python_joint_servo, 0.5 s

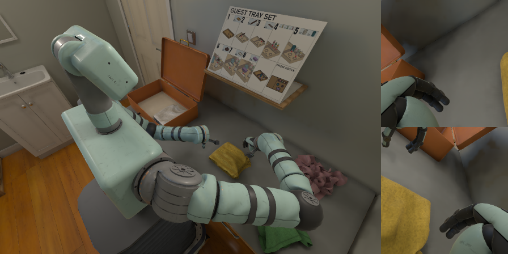R joints 56 59 -69 94 99 -46 -9, 491 -176 112, 0 0 -100, 49 87 0, 50, tips 13 8 105, 18 70 105, 3 71 105. L joints 31 4 -52 100 60 -164 166, 390 30 87, 0 1 -100, -74 -67 -1, 49, tips 13 -8 104, 18 -70 105, 3 -70 105. Torso joints 327. Base. Camera -28 -403 836, 43 55 -72, 74 -67 -7
right.servo_j([0.974, 1.022, -1.197, 1.639, 1.735, -0.795, -0.162])
right.gripper.move(0.050)
right.move_thumb(0.013, 0.008, 0.105)
right.move_index(0.018, 0.070, 0.105)
right.move_middle(0.003, 0.071, 0.105)
left.servo_j([0.544, 0.073, -0.901, 1.742, 1.044, -2.855, 2.897])
left.gripper.move(0.049)
left.move_thumb(0.013, -0.008, 0.104)
left.move_index(0.018, -0.070, 0.105)
left.move_middle(0.003, -0.070, 0.105)
torso.move(0.327)
base.move(0.000, 0.000, 0.000)

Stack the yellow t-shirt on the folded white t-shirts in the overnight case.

right.servo_j([1.048, 0.796, -1.226, 1.501, 1.750, -0.860, -0.225])
right.gripper.move(0.038)
right.move_thumb(0.013, 0.015, 0.105)
right.move_index(0.018, 0.066, 0.105)
right.move_middle(0.004, 0.067, 0.105)
left.servo_j([0.573, -0.018, -0.903, 1.609, 0.891, -2.715, 2.789])
left.gripper.move(0.052)
left.move_thumb(0.013, -0.007, 0.104)
left.move_index(0.018, -0.071, 0.105)
left.move_middle(0.003, -0.072, 0.105)
